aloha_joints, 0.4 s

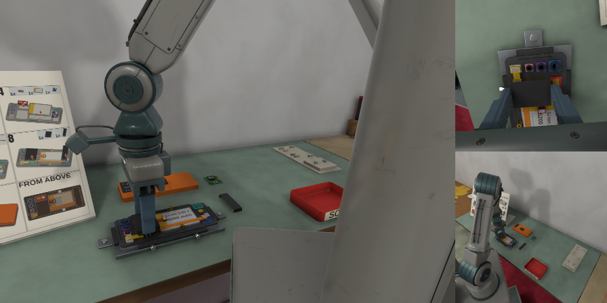R joints -41 31 30 124 -30 33 -26, 225 374 43, 0 -1 -100, 87 48 0, 50. Torso joints 482. Base. Camera -197 232 325, 94 1 -34, 3 -100 5
[-0.713, 0.542, 0.532, 2.161, -0.520, 0.571, -0.446, 0.46, 0.482, 0.000, 0.000, 0.000]

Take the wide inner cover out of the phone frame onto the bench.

[-0.707, 0.515, 0.566, 2.138, -0.483, 0.622, -0.460, 0.38, 0.482, 0.000, 0.000, 0.000]
